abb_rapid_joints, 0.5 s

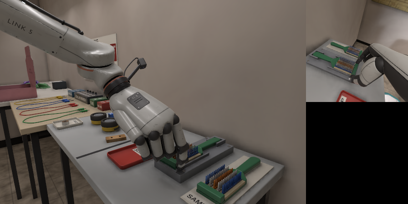R joints 21 0 119 -64 55 105, 525 -305 51, 34 -8 -94, -23 -97 0, 35, tips 20 28 177, 21 104 178, 9 64 89, -15 61 79, -31 60 73. Torso joints 309. Camera 157 -544 285, 77 60 -22, 61 -79 -2
MoveAbsJ [21.3,-0.3,119.3,-63.6,54.8,104.6], vmax, fine, tool0;
g_MoveTo 34.7;
Set_thumb [20.4,28.2,176.7];
Set_index [20.6,104.1,177.9];
Set_middle [9.0,64.2,88.6];
Set_ring [-14.7,61.1,79.5];
Set_little [-31.3,59.9,72.6];
Set_torso [309.3];

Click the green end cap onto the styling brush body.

MoveAbsJ [21.3,-1.0,118.3,-62.9,56.1,102.5], vmax, fine, tool0;
g_MoveTo 37.6;
Set_thumb [20.4,26.2,176.7];
Set_index [20.6,105.0,177.9];
Set_middle [9.0,63.2,93.6];
Set_ring [-14.2,58.6,82.0];
Set_little [-30.8,57.9,75.1];
